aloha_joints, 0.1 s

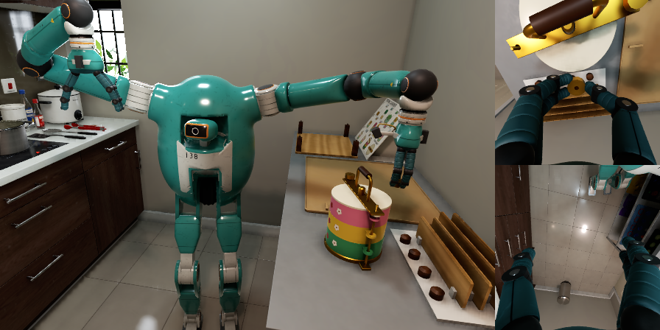R joints 109 95 -56 119 128 -112 -31, 288 -301 357, 0 0 -100, 0 100 0, 126, tips 0 -75 146, 12 74 147, -12 74 147. L joints 95 84 -79 67 -77 96 159, 493 512 215, 0 0 -100, -91 42 0, 18, tips 0 18 145, 12 -15 146, -12 -18 146. Torso joints 482. Base. Camera 1173 67 519, -93 8 -36, 7 100 3
[1.651, 1.462, -1.383, 1.161, -1.347, 1.669, 2.781, 0.14, 0.000, 0.018, 0.145, 0.012, -0.015, 0.146, -0.012, -0.018, 0.146, 1.894, 1.658, -0.979, 2.074, 2.240, -1.962, -0.545, 1.00, 0.000, -0.075, 0.146, 0.012, 0.074, 0.147, -0.012, 0.074, 0.147, 0.482, 0.000, 0.000, 0.000]

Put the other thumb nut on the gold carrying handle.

[1.673, 1.387, -1.381, 1.104, -1.358, 1.684, 2.801, 0.02, 0.000, 0.008, 0.142, 0.012, -0.007, 0.143, -0.012, -0.010, 0.143, 1.894, 1.658, -0.979, 2.074, 2.240, -1.962, -0.546, 1.00, 0.000, -0.075, 0.146, 0.012, 0.074, 0.147, -0.012, 0.074, 0.147, 0.482, 0.000, 0.000, 0.000]
